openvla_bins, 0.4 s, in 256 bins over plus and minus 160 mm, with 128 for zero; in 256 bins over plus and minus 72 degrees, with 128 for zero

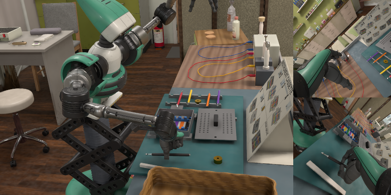R 78 211 1253, 9 90 42, 20 -43 88, 0, tips 18 35 106, 19 55 108, 6 44 65, -10 42 57, -22 41 52. L 266 -419 1662, 8 90 43, -92 -9 37, 96, tips 15 12 123, 21 -106 124, 4 -106 125, -13 -107 122, -28 -104 102. Base. Camera 765, -8 -90 -43

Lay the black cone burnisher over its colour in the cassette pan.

127 102 125 129 132 130 0 128 128 128 128 128 128 128 128 128 128 128 128 128 128 128 128 128 128 128 128 128 255 128 128 128 128 128 128 128 128 128 128 128 128 128 128 128 128 128 128
